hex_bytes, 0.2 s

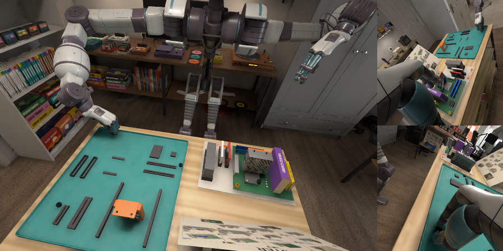R -353 666 658, 4 100 7, 95 -1 -30, 1, tips 21 43 154, 24 74 156, 9 55 87. L 526 309 705, 0 100 0, 75 0 66, 119, tips 21 12 152, 34 -127 155, 9 -129 155. Base. Camera 694, 4 67 74, 100 -7 0

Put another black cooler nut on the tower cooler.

80B800775800800800FFF8008008008008008008008017E7800800800800800800000800800800800800800800800800800800800
